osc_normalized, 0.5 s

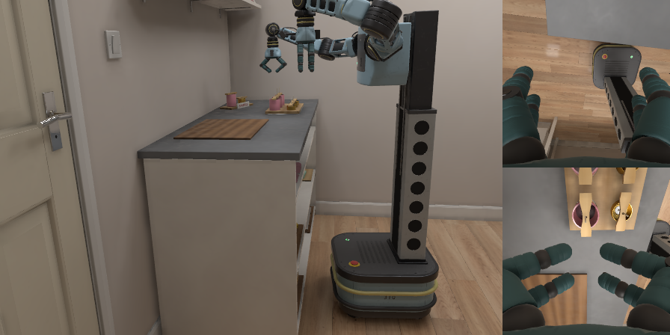R 494 -451 1029, -1 0 -100, -99 10 1, 25, tips 19 -21 109, 19 20 109, -19 20 109, -19 -21 109. L 349 290 1095, 0 0 -100, 0 -100 0, 112, tips 19 66 131, 19 -66 131, -19 -66 131, -19 66 131. Base. Camera 393 1830 1171, 10 -96 -27, -99 -9 -4

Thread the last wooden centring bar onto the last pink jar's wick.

done
